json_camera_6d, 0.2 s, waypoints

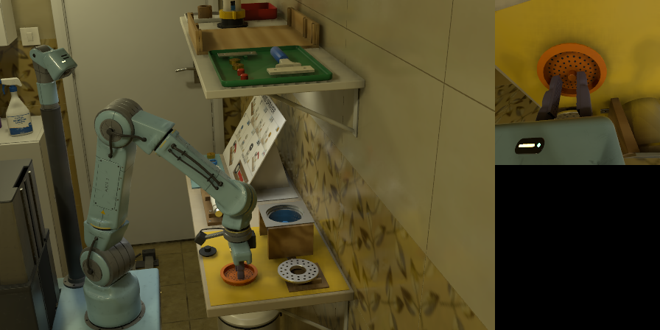R -21 257 1482, 3 92 39, -17 -38 91, 24. Camera 839, -3 -92 -39
{"arm": {"position": [-0.021, 0.257, 1.482], "rotation": [-0.984, 0.095, -0.150, -0.175, -0.381, 0.908], "gripper": 0.024}}

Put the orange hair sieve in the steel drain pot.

{"arm": {"position": [-0.021, 0.261, 1.482], "rotation": [-0.985, 0.095, -0.147, -0.172, -0.379, 0.909], "gripper": 0.024}}
